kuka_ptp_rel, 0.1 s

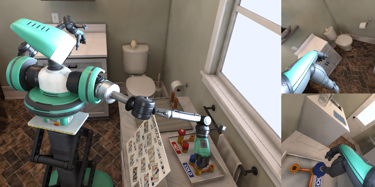R joints 90 117 -111 55 70 -84 113, -72 -822 937, -1 1 -100, -98 -18 1, 24, tips 15 27 125, 23 66 126, 7 66 126, -10 40 66, -21 39 60. L joints 93 32 -56 105 62 -108 59, 489 83 1237, 0 0 -100, -100 0 0, 96, tips 15 12 123, 21 -106 124, 4 -106 125, -13 -107 122, -28 -104 102. Torso joints 313. Base. Camera -918 -646 1884, 81 16 -56, 22 -97 4

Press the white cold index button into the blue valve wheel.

R: PTP_REL {A1 0.50, A2 -0.49, A3 -0.96, A4 -0.80, A5 0.34, A6 0.45, A7 -0.14}
R: GRIP(23.9)
L: PTP_REL {A1 0.08, A2 -0.19, A3 -0.07, A4 -0.07, A5 -0.05, A6 -0.08, A7 0.08}
